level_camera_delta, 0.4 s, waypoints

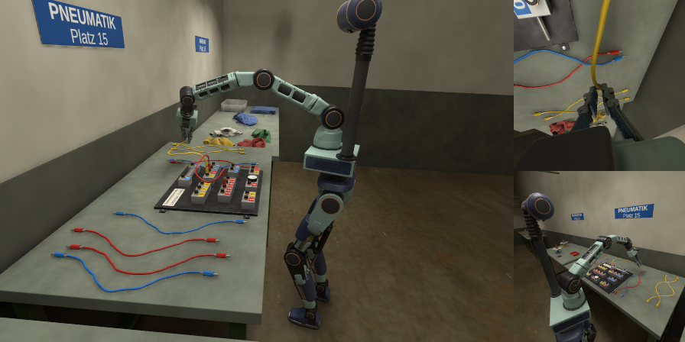R -353 427 1447, -16 86 48, -99 -13 -9, 12. Base. Camera 1445, 2 38 93, 100 -4 0

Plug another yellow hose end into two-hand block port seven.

R525429432470513510488 B500500500
